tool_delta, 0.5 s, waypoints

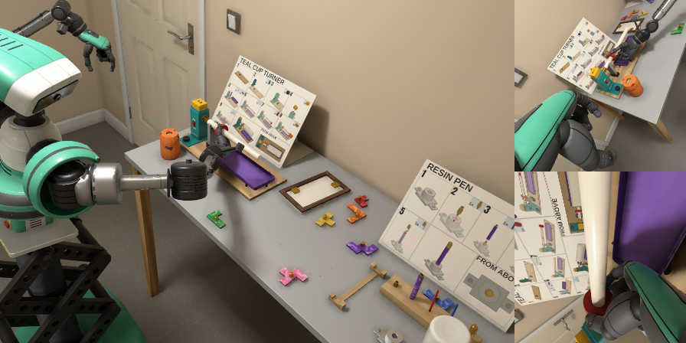R -72 955 1480, -15 -29 94, 40 86 33, 27, tips 17 20 124, 15 79 125, 6 45 63, -10 43 56, -22 42 51. L -501 755 1537, -1 100 -1, -99 -1 -11, 37, tips 15 -11 124, 15 -82 125, 6 -43 74, -10 -40 66, -21 -39 59. Base. Camera 1068, 4 61 79, 100 -6 0

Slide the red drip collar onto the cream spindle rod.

R490501510499500500485t503544481i508452480m500500499r500500500l500500500 L501500500500500500501t500501500i500500500m500500499r500500499l500500500 B500500500
